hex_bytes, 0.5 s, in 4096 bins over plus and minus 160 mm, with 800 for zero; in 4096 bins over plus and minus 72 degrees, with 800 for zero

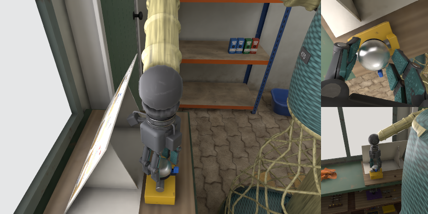R 0 458 357, 0 100 0, 68 0 74, 60. Camera 580, 0 61 79, 100 0 0

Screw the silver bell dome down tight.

7F67F771D7F58025A49F7
